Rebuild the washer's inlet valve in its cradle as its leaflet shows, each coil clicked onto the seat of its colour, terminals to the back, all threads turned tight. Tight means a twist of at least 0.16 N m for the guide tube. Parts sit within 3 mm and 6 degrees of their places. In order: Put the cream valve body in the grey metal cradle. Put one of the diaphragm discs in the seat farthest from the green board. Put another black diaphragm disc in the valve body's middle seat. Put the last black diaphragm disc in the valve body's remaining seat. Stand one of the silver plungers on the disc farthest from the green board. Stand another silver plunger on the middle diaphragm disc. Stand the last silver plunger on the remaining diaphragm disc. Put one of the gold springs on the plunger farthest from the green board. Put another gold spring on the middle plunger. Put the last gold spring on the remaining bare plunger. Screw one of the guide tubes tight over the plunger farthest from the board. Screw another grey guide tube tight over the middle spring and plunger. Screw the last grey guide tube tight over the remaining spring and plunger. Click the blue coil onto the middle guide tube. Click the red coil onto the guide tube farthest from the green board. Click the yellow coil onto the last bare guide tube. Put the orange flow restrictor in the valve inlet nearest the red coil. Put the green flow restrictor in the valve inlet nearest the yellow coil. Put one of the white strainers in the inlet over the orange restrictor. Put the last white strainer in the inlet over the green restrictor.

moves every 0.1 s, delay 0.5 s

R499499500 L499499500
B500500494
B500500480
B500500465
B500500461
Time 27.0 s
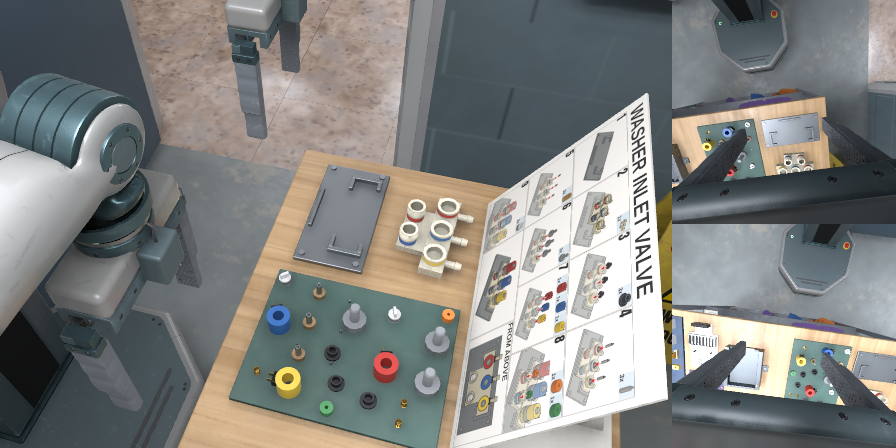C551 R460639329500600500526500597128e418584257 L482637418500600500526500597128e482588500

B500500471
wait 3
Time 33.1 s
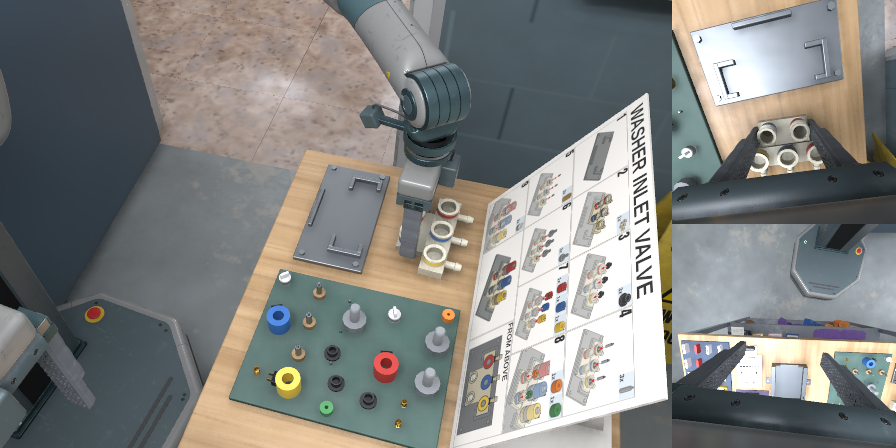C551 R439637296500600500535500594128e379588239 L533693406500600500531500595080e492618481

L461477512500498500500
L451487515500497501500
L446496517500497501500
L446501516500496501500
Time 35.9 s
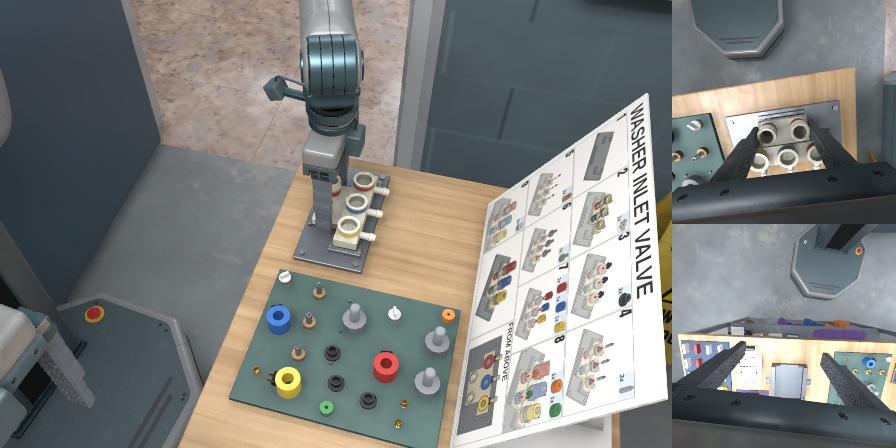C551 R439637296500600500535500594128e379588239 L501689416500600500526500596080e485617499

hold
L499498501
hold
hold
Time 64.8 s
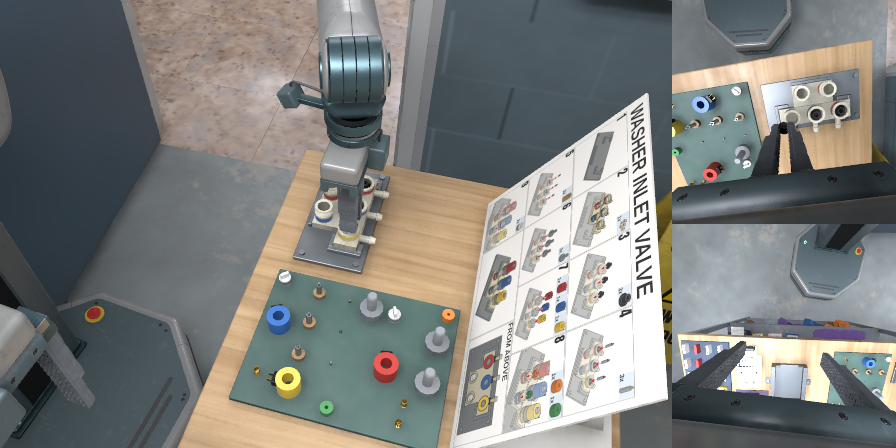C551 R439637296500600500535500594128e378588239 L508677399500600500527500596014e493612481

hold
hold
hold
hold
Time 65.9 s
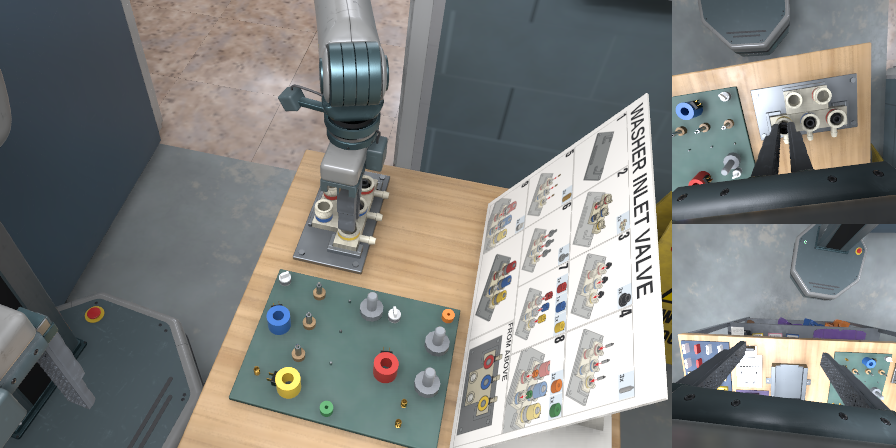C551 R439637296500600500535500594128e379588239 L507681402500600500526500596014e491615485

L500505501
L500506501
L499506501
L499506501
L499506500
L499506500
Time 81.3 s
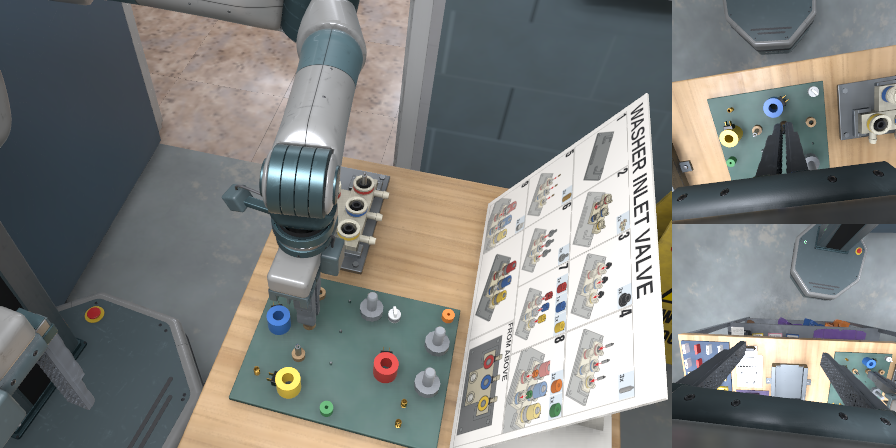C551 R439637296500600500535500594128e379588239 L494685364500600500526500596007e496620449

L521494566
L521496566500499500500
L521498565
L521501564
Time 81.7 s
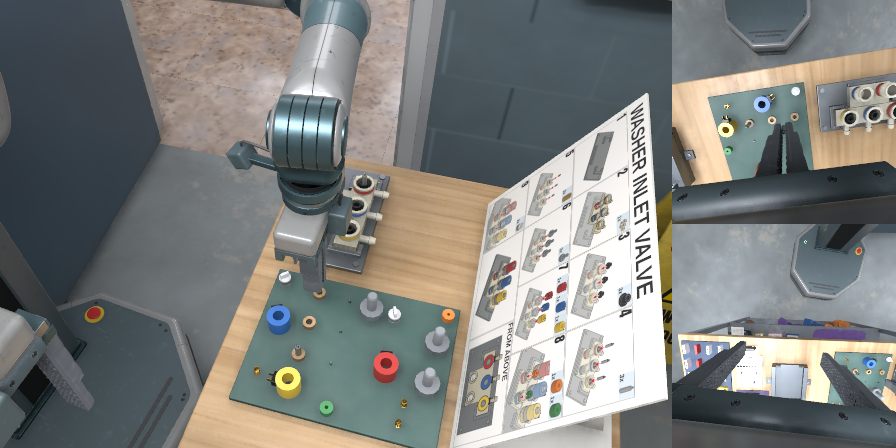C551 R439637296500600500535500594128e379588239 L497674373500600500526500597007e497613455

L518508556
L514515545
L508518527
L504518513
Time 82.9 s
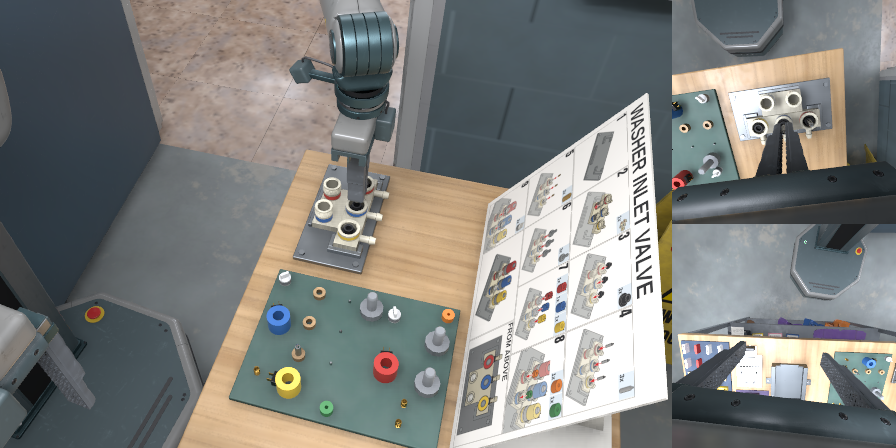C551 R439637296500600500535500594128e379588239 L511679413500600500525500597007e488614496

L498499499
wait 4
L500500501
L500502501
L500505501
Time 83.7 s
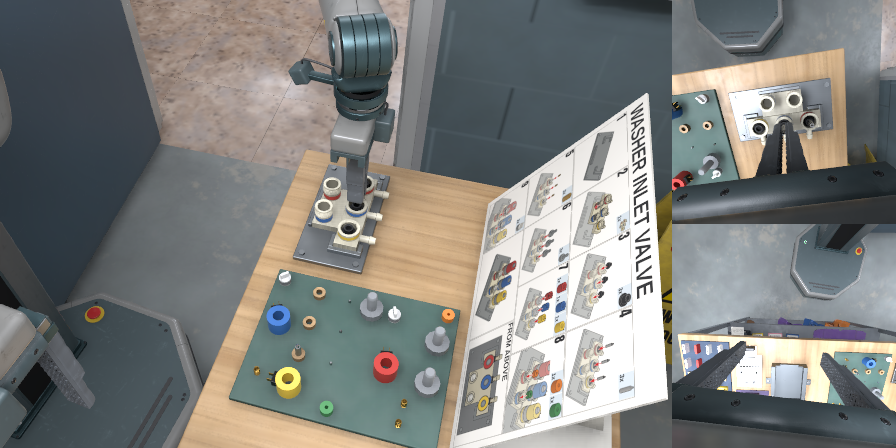C551 R439637296500600500535500594128e379588239 L510680413500600500525500597007e488615495

L499506500
L499507500
L499506500
L499506501
L499506501
L499505501
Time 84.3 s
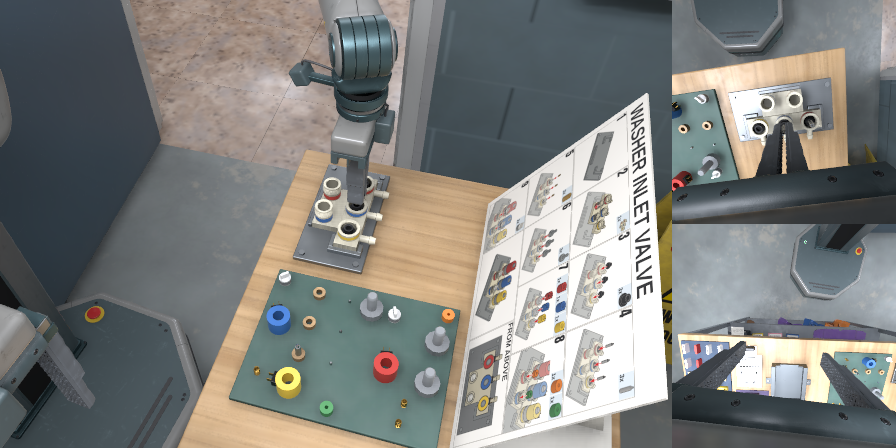C551 R439637296500600500535500594128e379588239 L510680413500600500525500597007e488615495

hold
L499499501
hold
hold
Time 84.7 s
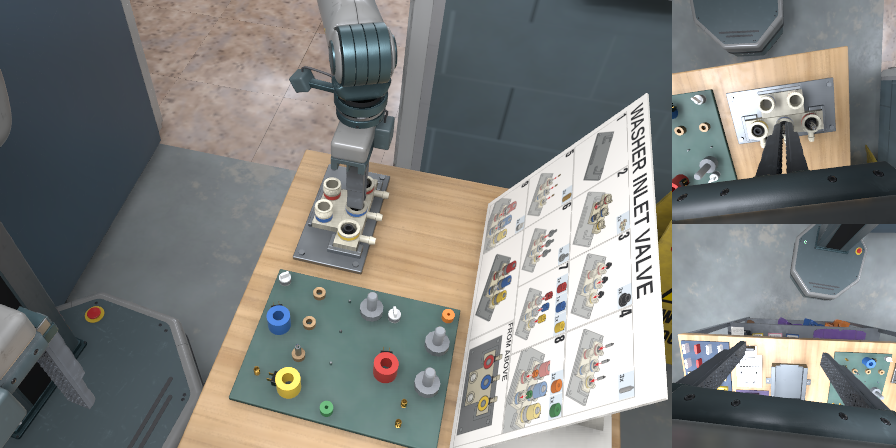C551 R439637296500600500535500594128e379588239 L510683413500600500525500597007e487616495

hold
hold
hold
hold
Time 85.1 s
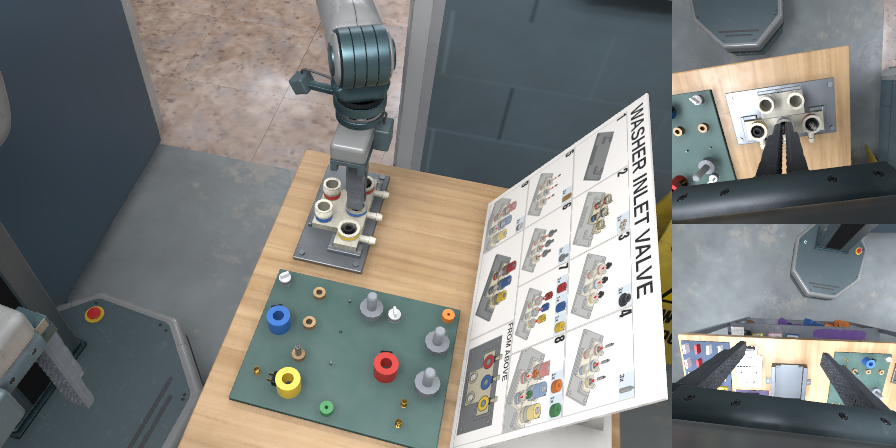C551 R439637296500600500535500594128e379588239 L510683413501600500525500597007e487617495

L499499500500500500507
hold
hold
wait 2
L499498500
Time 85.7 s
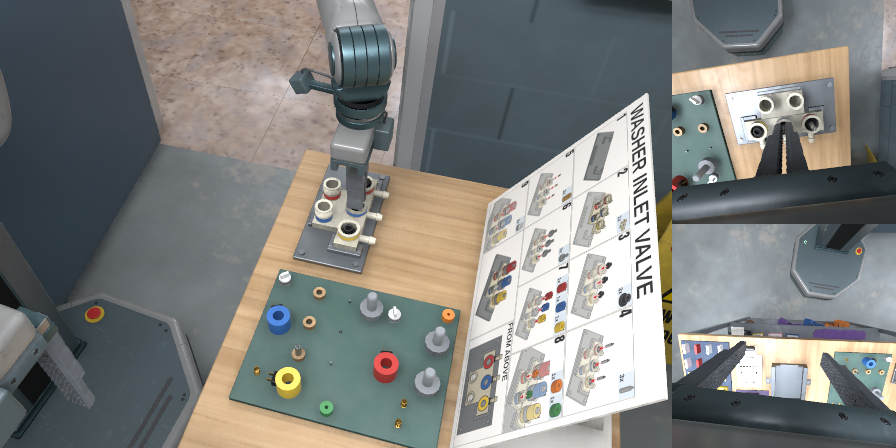C551 R439637296500600500535500594128e379588239 L510683413500600500525500597007e487617495

L499494500
L499487500
L498479496
L495470487
L490470472
L484477455
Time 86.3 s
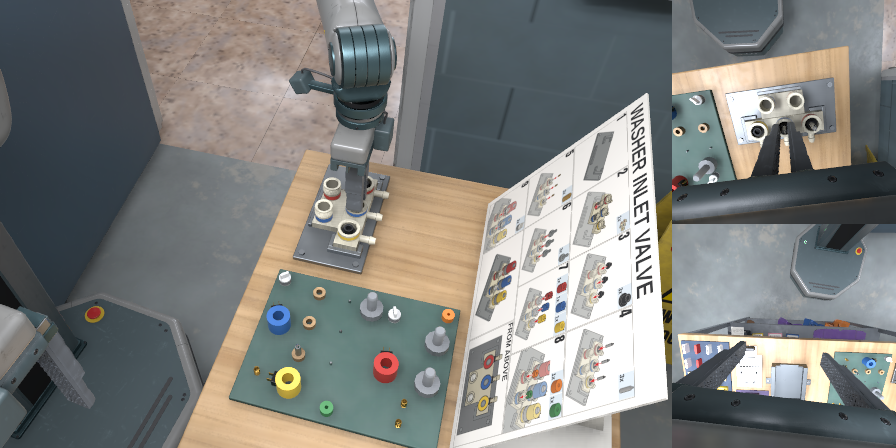C551 R439637296500600500535500594128e379588239 L510683413500600500525500597014e487617495

L480488441500500500503
L477496434
L477500433500500500505
L476501433
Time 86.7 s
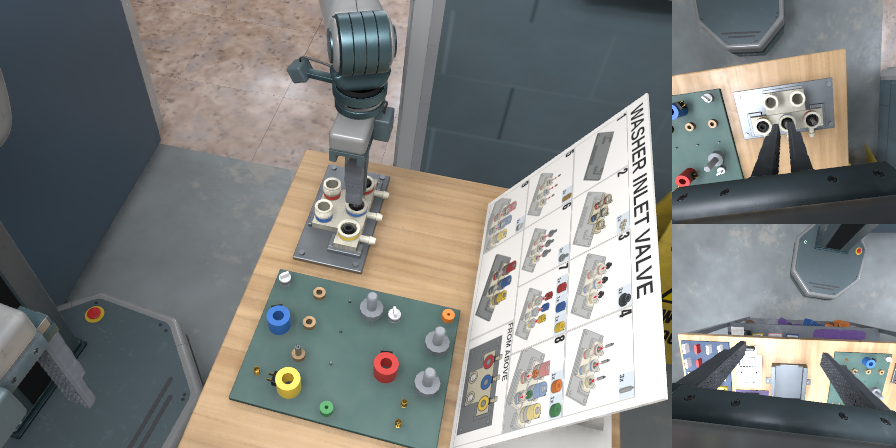C551 R439637296500600500535500594128e379588239 L510676411500600500525500597014e488614494

L476502433
L476502432
L477504435
L479506440
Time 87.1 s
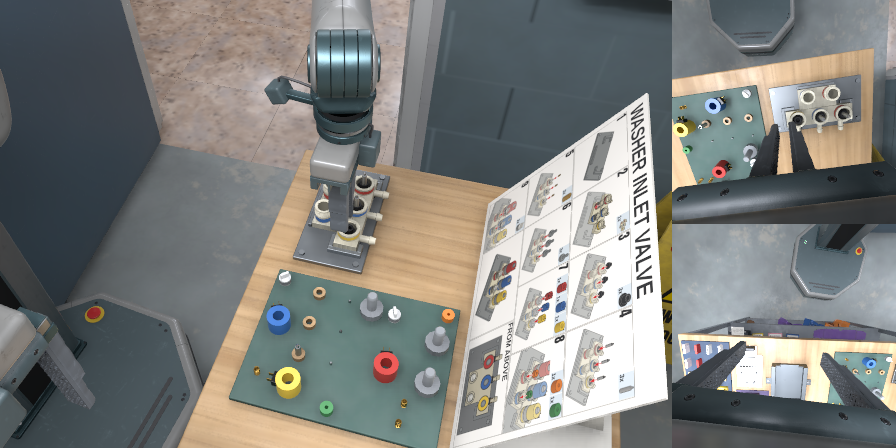C551 R439637296500600500535500594128e379588239 L504672392500600500525500597020e493613479

L483509451
L488510465499500500500
L492510480
L496508491
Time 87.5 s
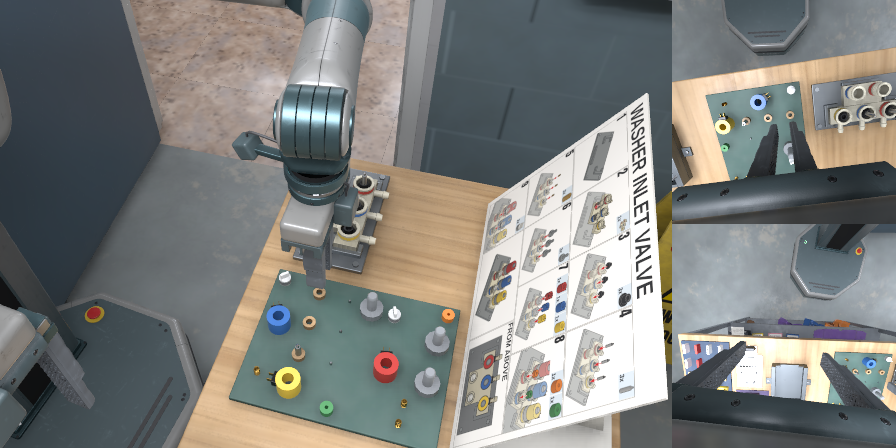C551 R439637296500600500535500594128e379588239 L496673369500600501525500597020e496614457

L498505497
L499502500
hold
hold
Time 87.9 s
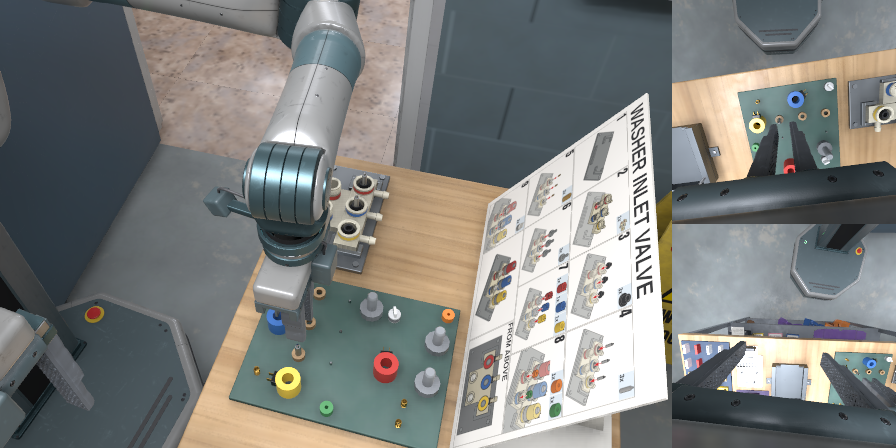C551 R439637296500600500535500594128e379588239 L491676353500600501525499597020e495615439

hold
hold
L500499502
L500499503
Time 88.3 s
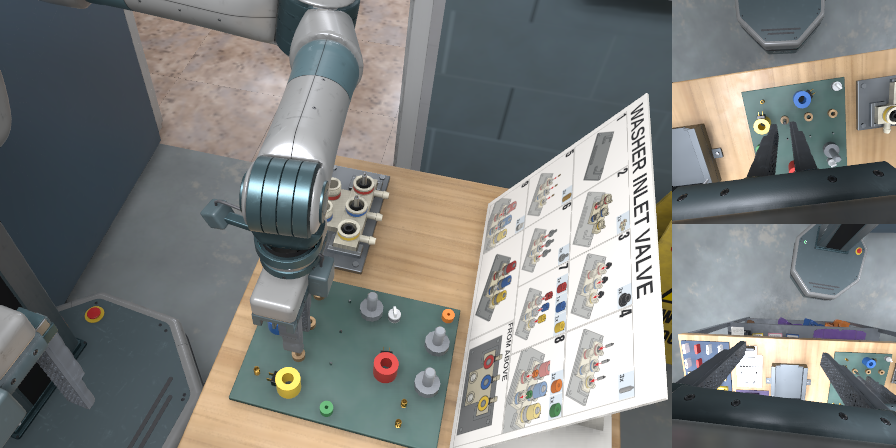C551 R439637296500600500535500594128e379588239 L491678351500600500525500597020e495617436

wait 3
L499505501
L499512501
L499520501
L499523501
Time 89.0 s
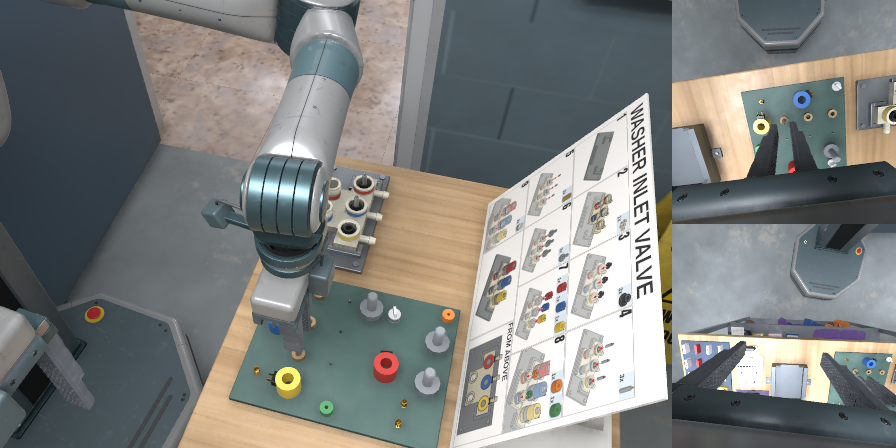C551 R439637296500600500535500594128e379588239 L491678352500600500525500597020e495617437

L499521501
L499517502500500500500
L499510502
hold
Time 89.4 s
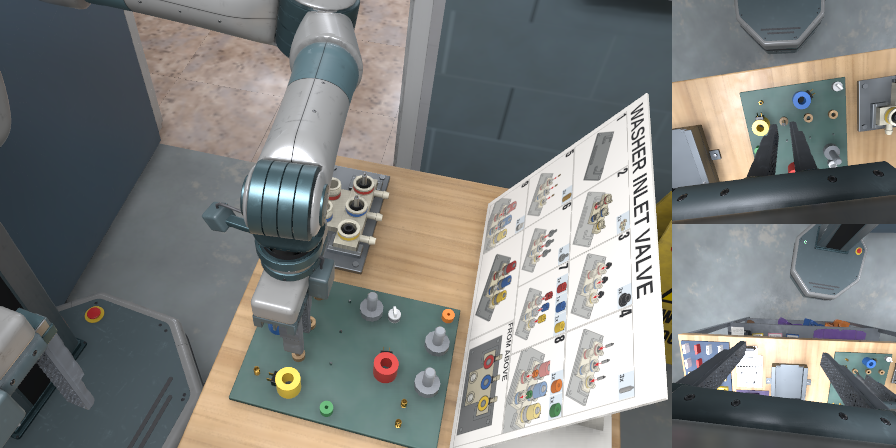C551 R439637296500600500535500594128e379588239 L491681352500600500525500597020e495618437

hold
hold
L499499501500500500487
hold
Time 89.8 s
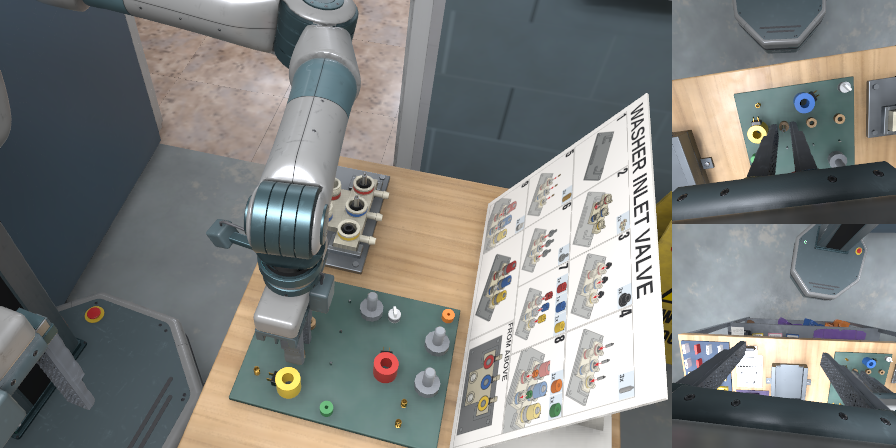C551 R439637296500600500535500594128e379588239 L491688352500600500525500597020e494622437

hold
hold
L500498501500500500497
L500497501
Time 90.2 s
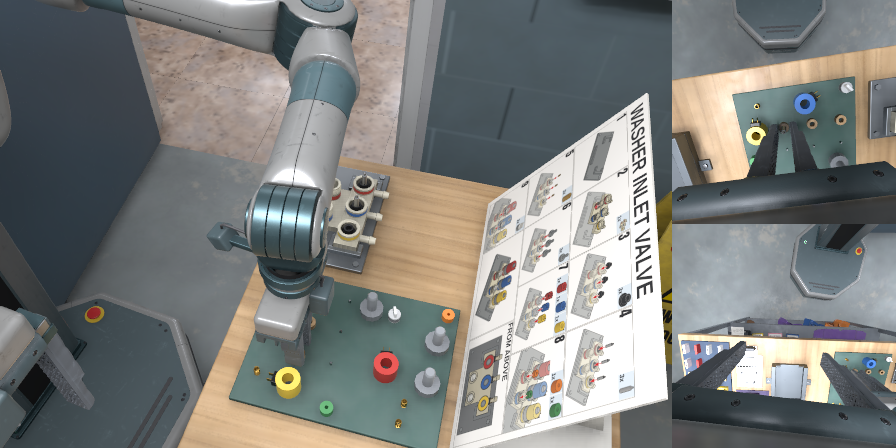C551 R439637296500600500535500594128e379588239 L491688352500600500525500597015e494622437

L500494501
L499488501
L500478503
L501466506
L505461517
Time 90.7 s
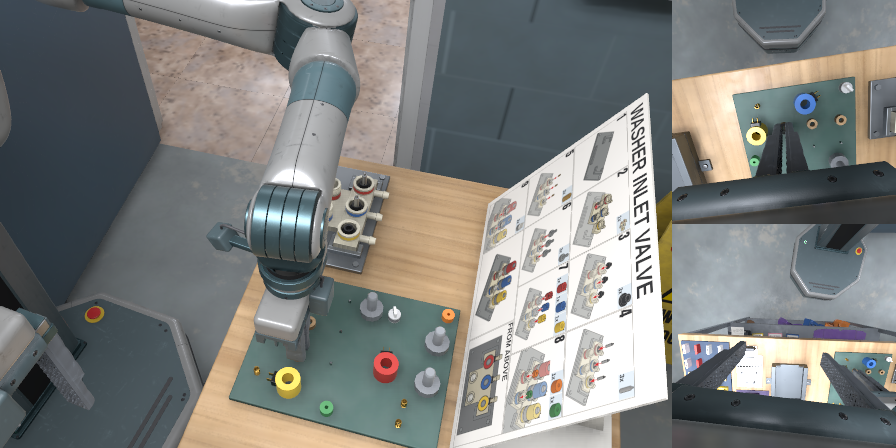C551 R439637296500600500535500594128e379588239 L490688352500600500525500597007e494622437

L511465534
L516475551
L520485562
L521491565
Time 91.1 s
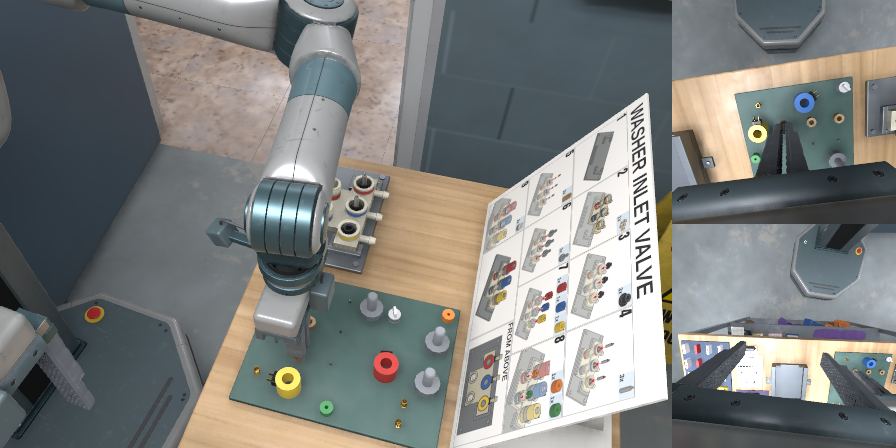C551 R439637296500600500535500594128e379588239 L491685352500600500525500597007e494621437

L522494566
L521497566
L521499566
L520504561
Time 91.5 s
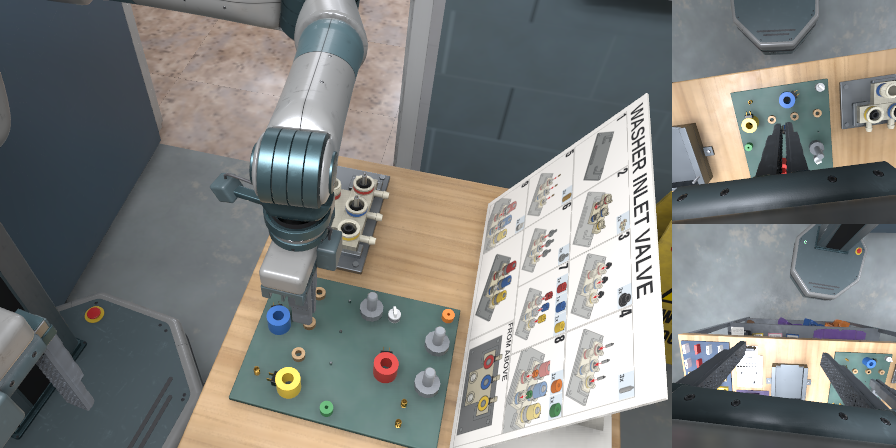C551 R439637296500600500535500594128e379588239 L494674361500600500525500597007e496614445

L517511552
L512517537
L506519521
L502516508
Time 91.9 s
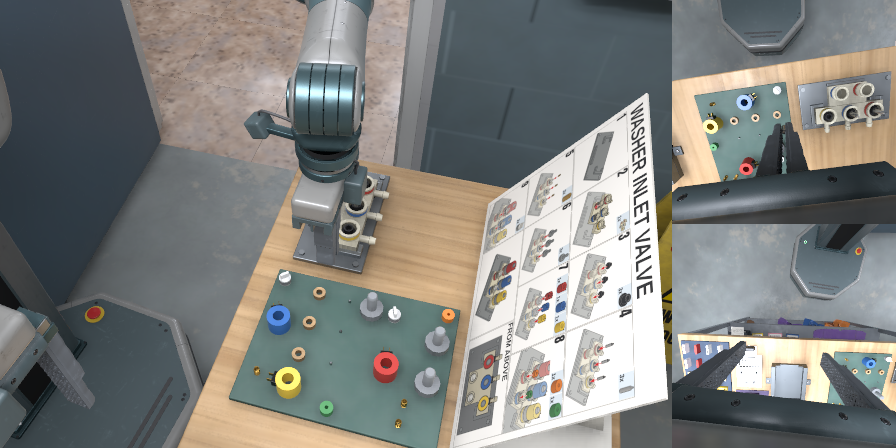C551 R439637296500600500535500594128e378588239 L501672382500600500525500597007e496613466

L500510502
L499506500
hold
hold
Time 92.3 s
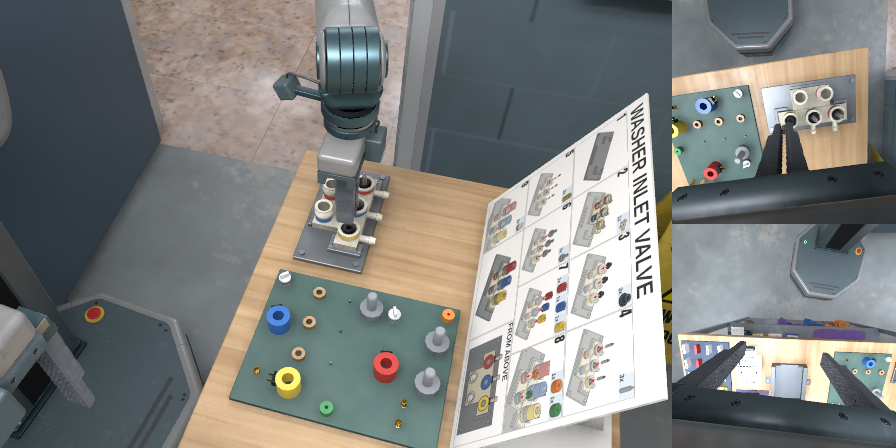C551 R439637296500600500535500594128e378588239 L507675400500600500525500597007e492614483

L499499501
hold
hold
hold
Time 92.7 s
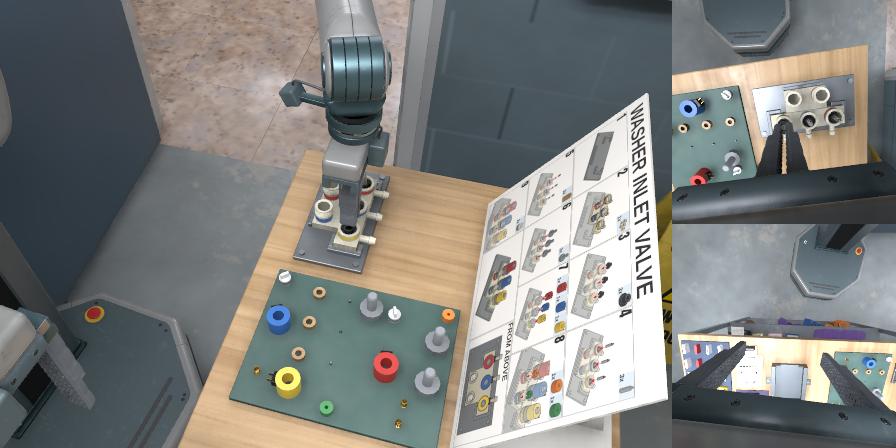C551 R439637296500600500535500594128e379588239 L508679402499600500525500597007e491616485

hold
L499499500
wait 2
L499500500
L499502500
L499504500
L499505500
L499505500
L499505501
L499505501
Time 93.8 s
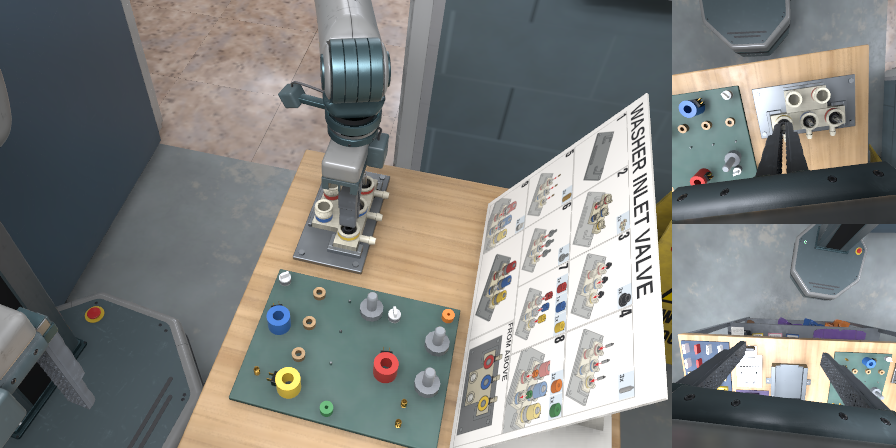C551 R439637296500600500535500594128e379588239 L507680402500600500525500597007e491616485

L499505501
L499505501
L499505501
hold
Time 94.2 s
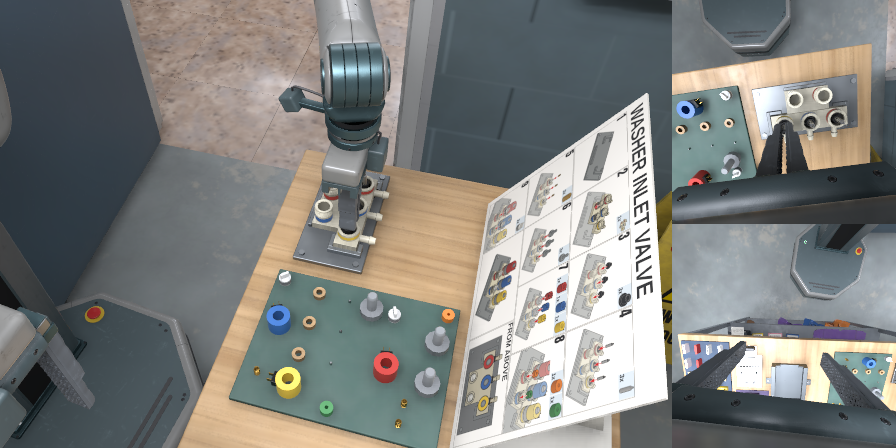C551 R439637296500600500535500594128e379588239 L507681401499600500525500597007e491617485

L499499501
hold
hold
hold
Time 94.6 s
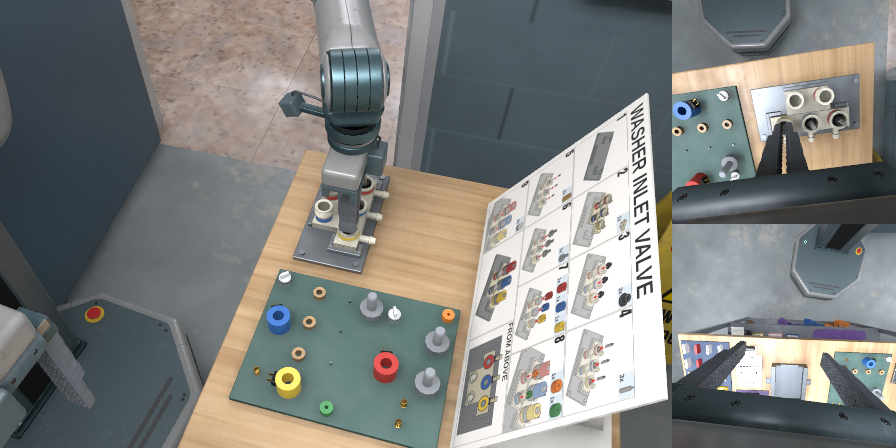C551 R439637296500600500535500594128e379588239 L507683401500600501525500597007e491618485

hold
hold
hold
hold
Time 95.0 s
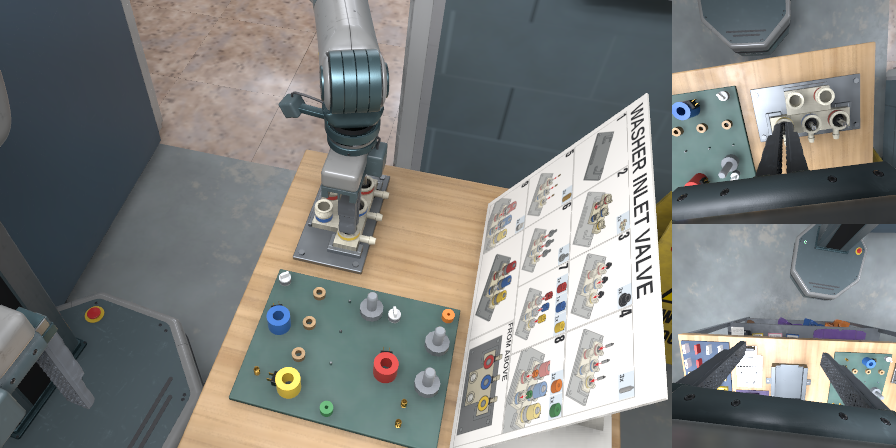C551 R439637296500600500535500594128e379588239 L507683401500600500525500597007e491618485

L499499500500500500507
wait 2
L500498500
L500496501
L499491501
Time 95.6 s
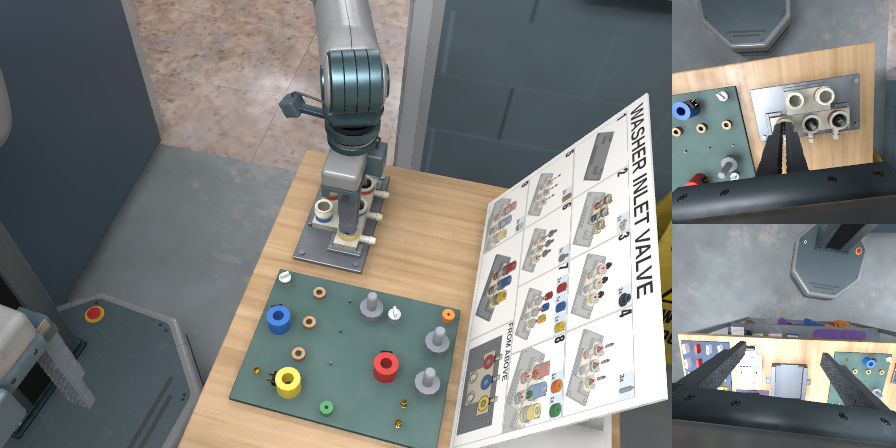C551 R439637296500600500535500594128e379588239 L507683402500600500525500597008e491618485

L498484500
L495475493
L490468483
L481472466
L473482452500501500503
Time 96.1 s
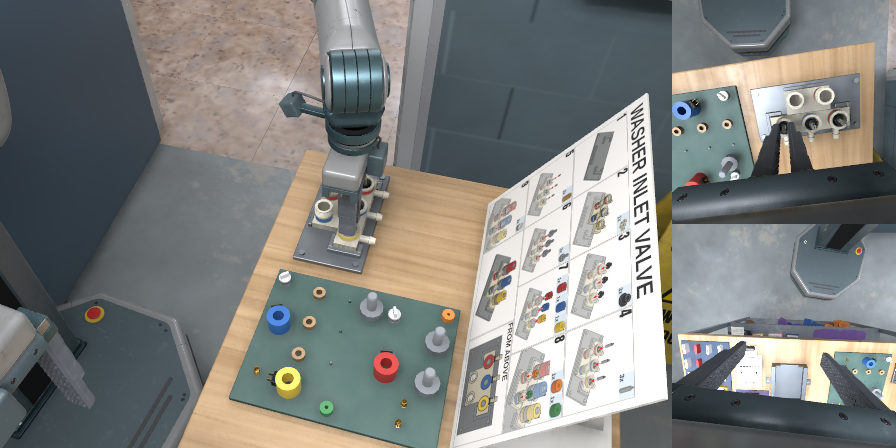C551 R439637296500600500535500594128e379588239 L508683401499600501525500597014e491618485

L468492442
L466498439499500500504
L465501438
L465502439
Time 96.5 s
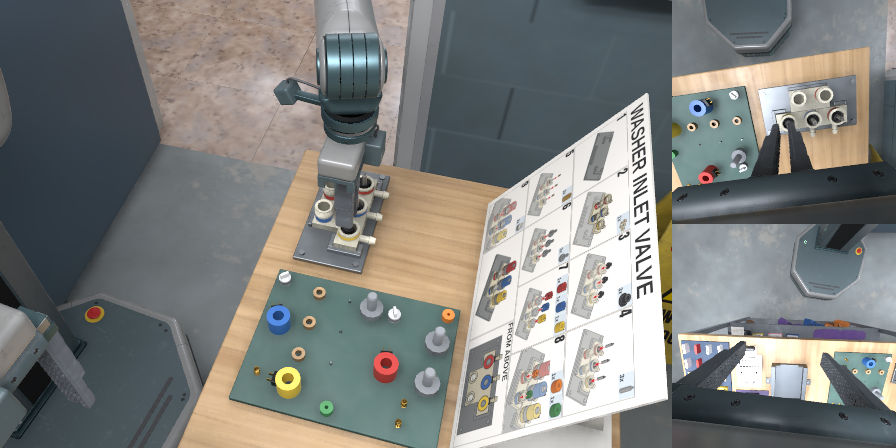C551 R439637296500600500535500594128e379588239 L506675398500600500525500597014e492615483

L464502439
L465503439
L467505443
L471508449
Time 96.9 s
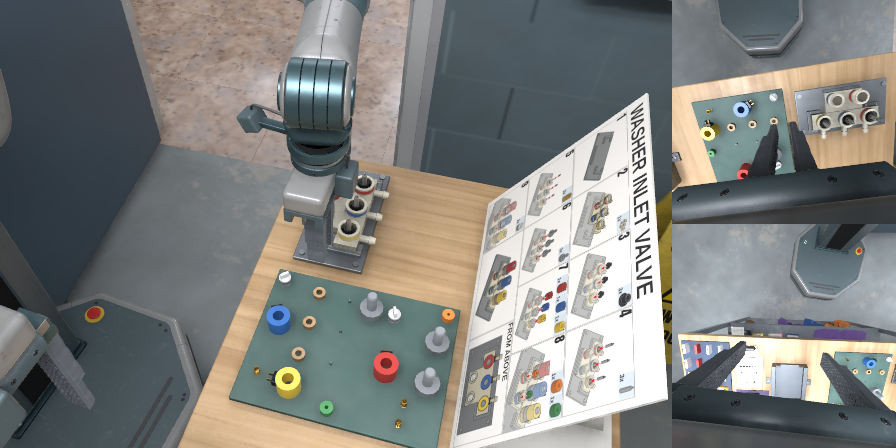C551 R439637296500600500535500594128e379588239 L496672380500600500526500597021e496614466

L478510462
L485511475499501499500
L492509488
L496506496
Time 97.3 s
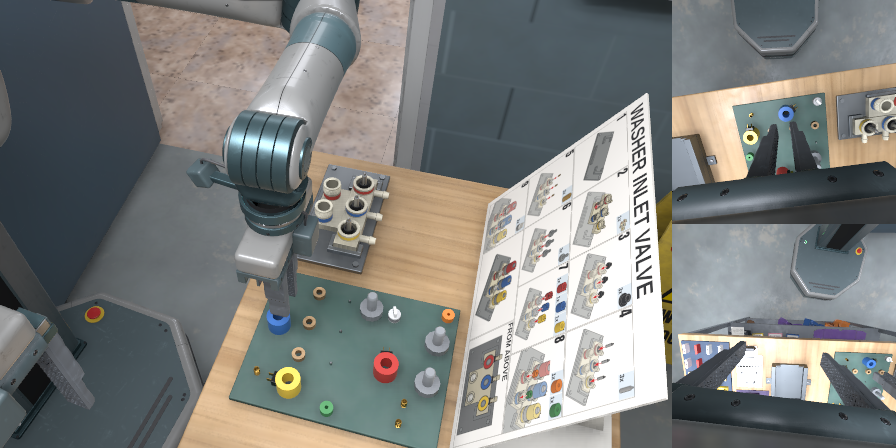C551 R439637296500600500535500594128e379588239 L485673359500600500525500597021e496615445

L499503500
L499501501
hold
hold
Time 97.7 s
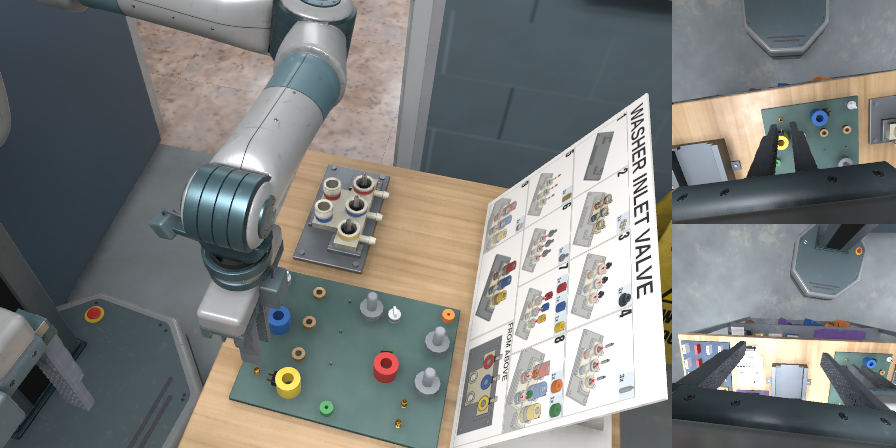C551 R439637296500600500535500594128e379588239 L478677346500600500526500597021e494617430

L499506501500500501500
L499514502
L500524502
L500529502
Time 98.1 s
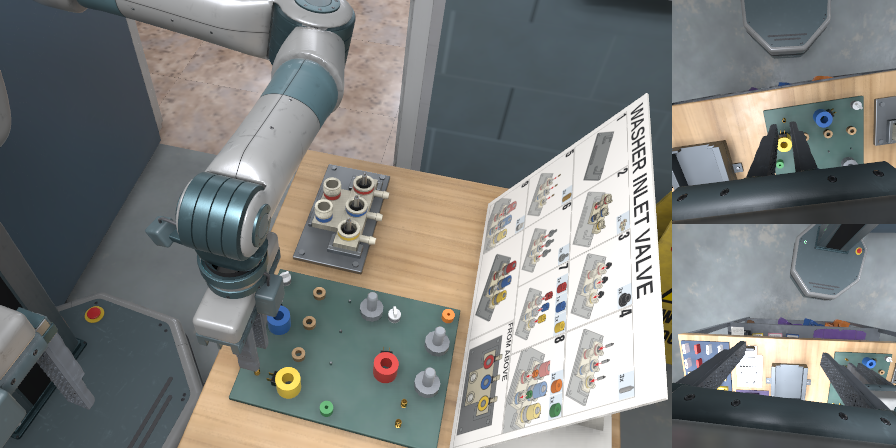C551 R439637296500600500535500594128e379588239 L477678345500600500526500596021e493618429

L500527502
L499521501
L499512501
hold
L499501501
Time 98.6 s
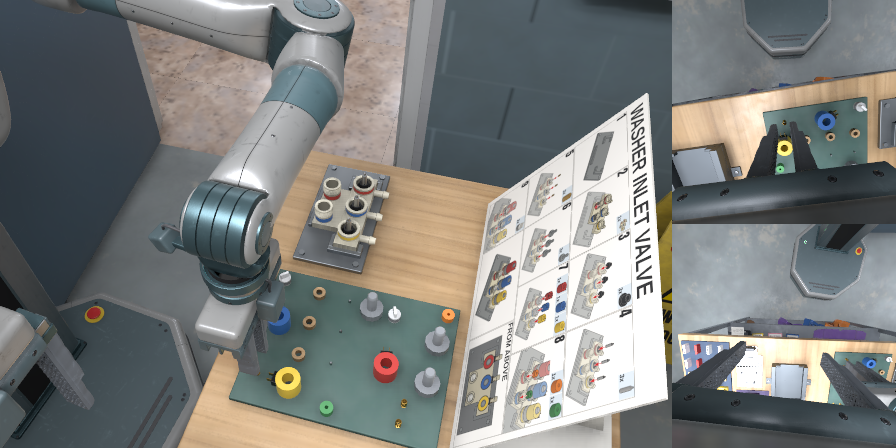C551 R439637296500600500535500594128e379588239 L477682345499600500526500596021e493621429

hold
L499499501500500500486
L500499501
hold
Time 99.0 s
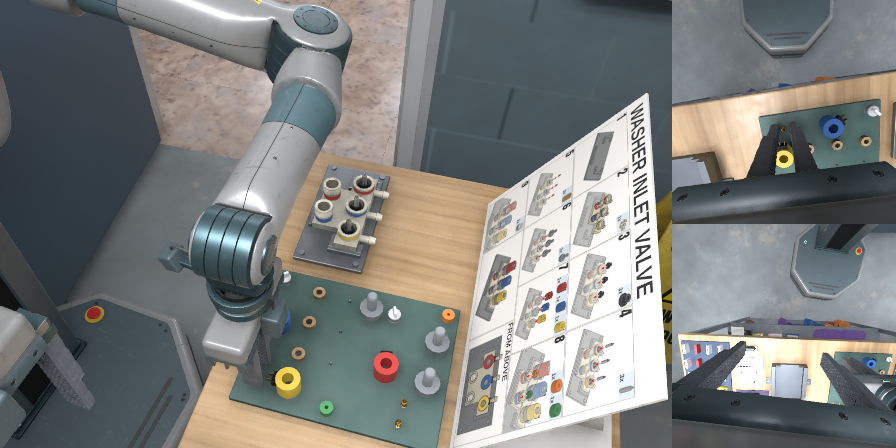C551 R439637296500600500535500594128e379588239 L477690346499600500526500597021e492625429

hold
L499498501
L499497501
L499492501
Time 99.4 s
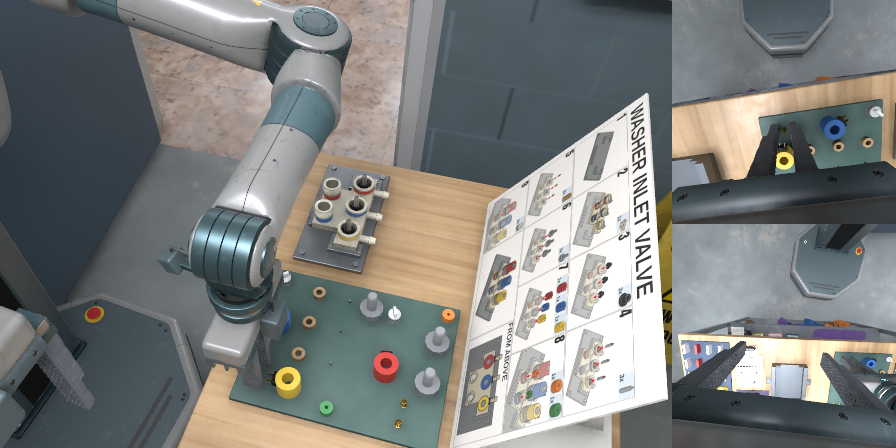C551 R439637296500600500535500594128e379588239 L477691346500600500526500596016e492626430

L499485502
L501474504
L503462509
L509458521
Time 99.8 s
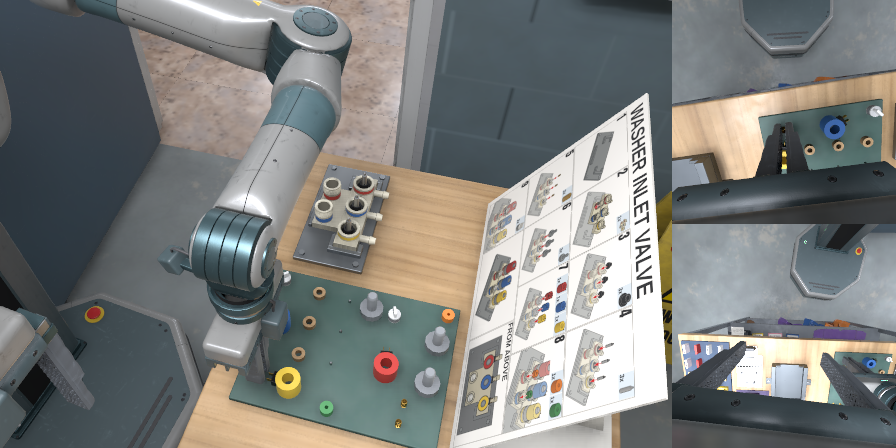C551 R439637296500600500535500594128e379588239 L477691345499600500526500597007e492626429

L517463538
L524474554
L528486564
L529493567
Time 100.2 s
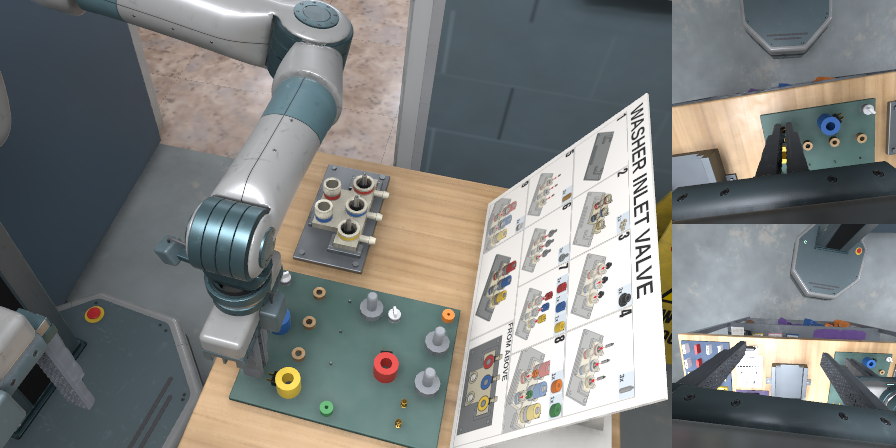C551 R439637296500600500535500594128e379588239 L477685346500600500526500596007e492623429

L530496568
L530497567501499500500
L530497568
L529498568
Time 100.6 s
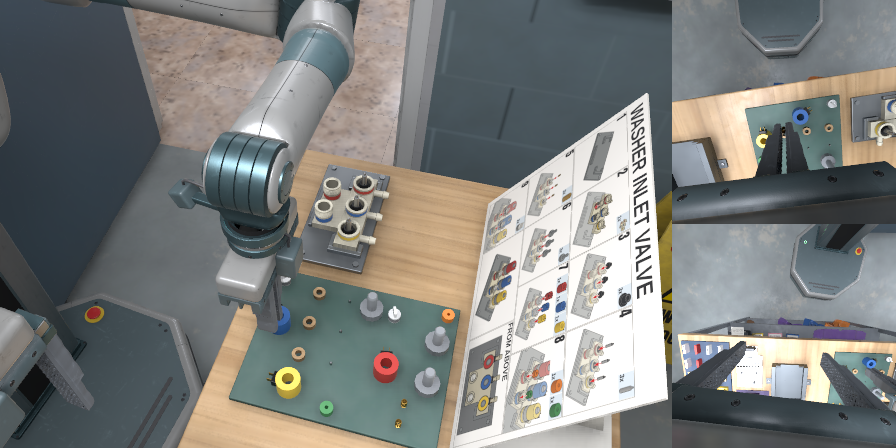C551 R439637296500600500535500594128e379588239 L483674358500600500526501596007e495616439

L530498568
L530498567
L530497567
L529499565
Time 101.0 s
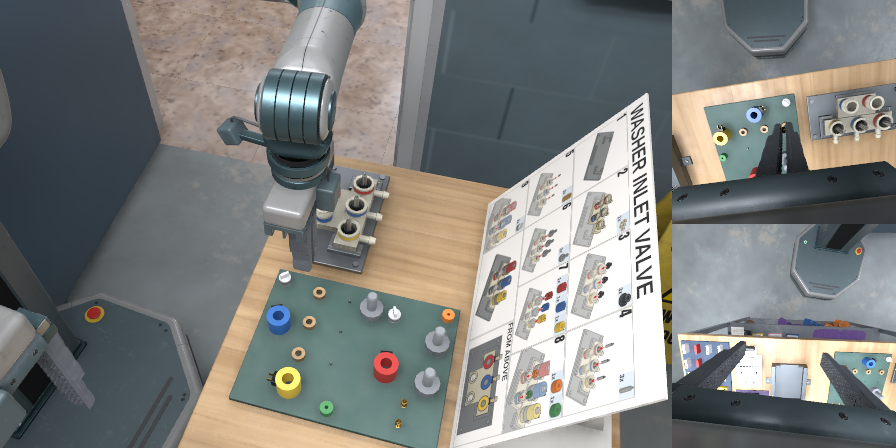C551 R439637296500600500535500594128e379588239 L493673380500600499526501597007e496615462

L527502560
L522505550
L515508535
L509509521
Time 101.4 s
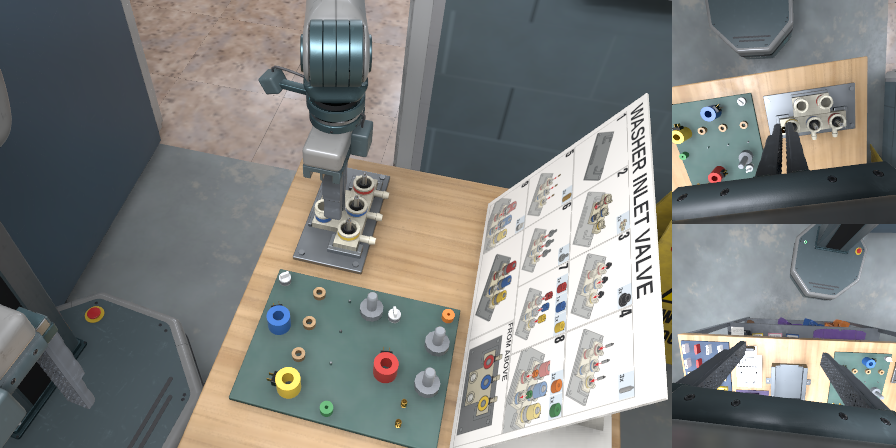C551 R439637296500600500535500594128e378588239 L503672402500600500526500597007e492614484

L504508510
L501505504
hold
hold
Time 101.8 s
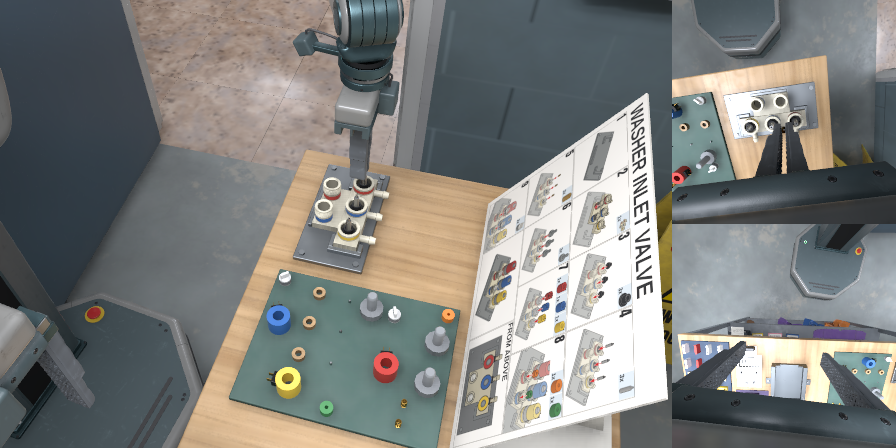C551 R439637296500600500535500594128e379588239 L512673421499600500526501597007e485613500

hold
hold
L499501500
L499503500
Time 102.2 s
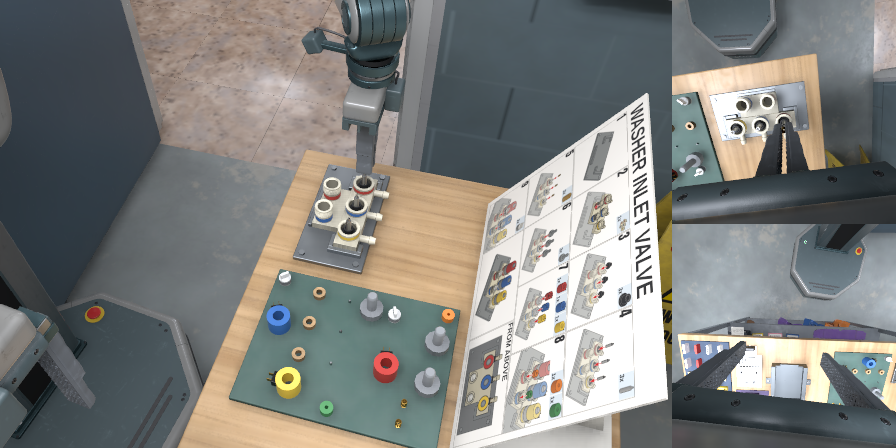C551 R439637296500600500535500594128e379588239 L514676425499600500525500597007e483614504

L499505500
L499505501
L499505501
L499505501
L499506500
L499505500
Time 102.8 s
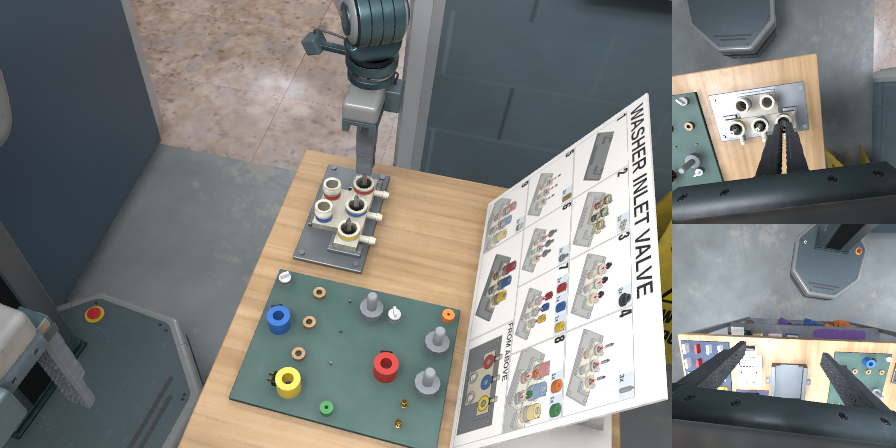C551 R439637296500600500535500594128e379588239 L514677425500600500525500597007e483614504

L499504500
L499499500
hold
hold
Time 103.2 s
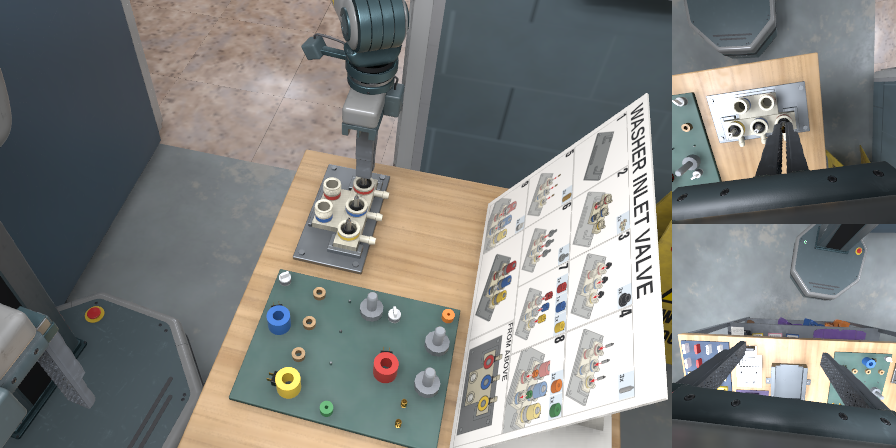C551 R439637296500600500535500594128e379588239 L514679425500600500525500597007e483615504

hold
hold
hold
hold
